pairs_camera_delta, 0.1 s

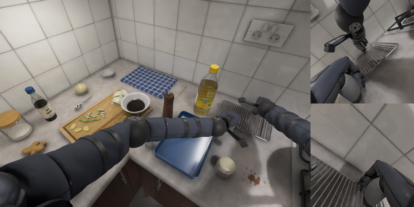R 537 37 791, 19 49 85, 56 -77 32, 0, tips 21 44 80, 17 48 125, 6 44 74, -10 40 66, -22 39 60. L 373 110 718, 32 45 83, -69 71 -12, 0, tips 21 -45 81, 17 -48 125, 6 -43 74, -10 -40 67, -23 -39 60. Base. Head 18 45. Camera 601, 0 -71 -71

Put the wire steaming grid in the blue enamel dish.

R: position x=+6 y=+9 z=-8 rotation rx=-0.5 ry=+0.7 rz=+1.5 thumb thumb_x=+0 thumb_y=+0 thumb_z=+0 index index_x=+0 index_y=+0 index_z=+0 middle middle_x=+0 middle_y=+0 middle_z=+1 ring ring_x=+0 ring_y=+0 ring_z=+0 little little_x=+0 little_y=+0 little_z=+0 | L: position x=-2 y=-1 z=+0 thumb thumb_x=+0 thumb_y=+0 thumb_z=+1 index index_x=+0 index_y=+0 index_z=+0 middle middle_x=+0 middle_y=+0 middle_z=+0 ring ring_x=+0 ring_y=+0 ring_z=+0 little little_x=+0 little_y=+1 little_z=+1 | base forward=+0 left=+0 turn_left=+0.0
